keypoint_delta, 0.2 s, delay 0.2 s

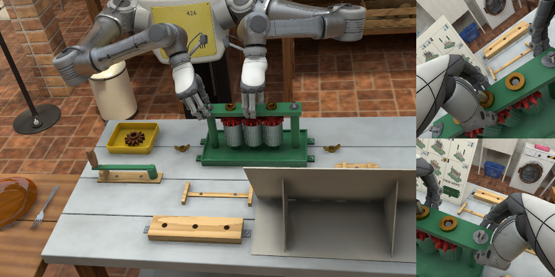R -122 836 1166, 38 92 -6, -14 0 -99, 42, tips 14 21 134, 25 79 135, 7 78 135, -11 47 61. L 11 837 1145, -1 100 1, 14 0 99, 42, tips 14 -21 134, 26 -78 136, 7 -79 135, -11 -47 60. Camera 1006, -9 63 77, 99 14 0

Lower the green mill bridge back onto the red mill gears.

R500507501497501486501501514t502541486i498477494m499478492r500500500 L501504501497500484502499513t504458485i498523493m499521492r500500500
